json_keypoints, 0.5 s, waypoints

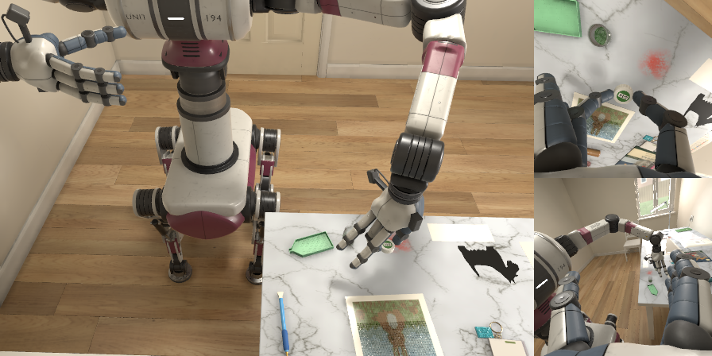R 480 -42 426, -21 97 -7, 97 20 -13, 126, tips 0 -75 145, 23 74 147, 0 74 147, -23 74 147. L 573 455 76, 0 0 -100, -39 92 0, 27, tips 0 23 145, 23 -95 136, 0 -21 146, -23 -90 139. Camera 1088 221 769, -71 -2 -71, -3 100 0
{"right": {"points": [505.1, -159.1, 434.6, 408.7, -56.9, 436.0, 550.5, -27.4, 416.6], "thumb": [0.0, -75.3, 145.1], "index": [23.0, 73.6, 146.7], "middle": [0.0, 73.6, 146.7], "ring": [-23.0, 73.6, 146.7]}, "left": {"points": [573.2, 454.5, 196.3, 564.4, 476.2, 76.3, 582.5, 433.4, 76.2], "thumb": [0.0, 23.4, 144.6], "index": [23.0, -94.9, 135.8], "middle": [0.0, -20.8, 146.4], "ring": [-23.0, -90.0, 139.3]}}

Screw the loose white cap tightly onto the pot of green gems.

{"right": {"points": [505.2, -158.9, 434.4, 408.8, -56.7, 435.8, 550.6, -27.2, 416.3]}, "left": {"points": [548.7, 400.4, 197.3, 542.2, 415.1, 77.3, 554.6, 385.6, 77.3], "thumb": [0.0, 19.9, 143.8], "index": [23.0, -95.1, 135.8], "middle": [0.0, -15.6, 144.6], "ring": [-23.0, -94.6, 135.4]}}
